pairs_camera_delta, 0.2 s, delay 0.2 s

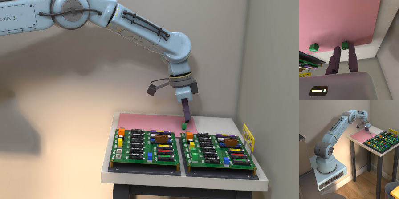R 109 41 1461, 18 95 24, 1 -25 97, 21. Camera 416, 6 -97 -24

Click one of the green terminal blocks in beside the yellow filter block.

position x=+0 y=+4 z=+1 grip=-21
